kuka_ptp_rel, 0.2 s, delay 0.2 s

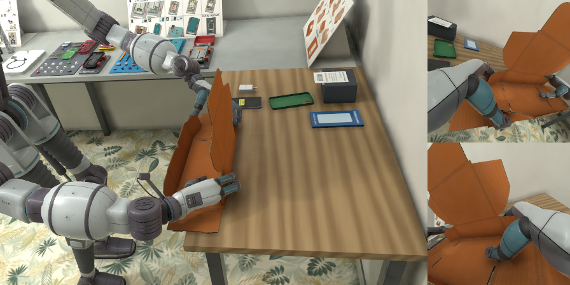R joints 8 15 7 87 90 -45 -25, 623 -218 770, 24 83 -51, 95 -12 27, 67, tips 34 16 153, 30 104 154, 6 101 154. L joints 23 37 -40 96 76 -26 22, 592 48 786, -8 -82 -57, -99 10 0, 119, tips 21 7 151, 29 -135 145, 6 -139 144. Torso joints 551. Base. Camera 747 -985 1531, -12 77 -62, 99 6 -11

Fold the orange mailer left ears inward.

R: GRIP(83.5)
R: SET_thumb({thumb_x -0.6, thumb_y -8.7, thumb_z -0.2})
R: SET_index({index_x 0.0, index_y 7.3, index_z 0.0})
R: SET_middle({middle_x 0.0, middle_y 10.8, middle_z 0.0})
L: PTP_REL {A1 -0.01, A2 -0.20, A3 0.21, A4 -0.20, A5 0.37, A6 0.27, A7 -0.05}
L: GRIP(93.6)
L: SET_thumb({thumb_x -0.3, thumb_y -5.0, thumb_z 0.7})
L: SET_index({index_x 0.8, index_y 3.7, index_z 2.3})
L: SET_middle({middle_x 0.0, middle_y 3.6, middle_z 2.2})
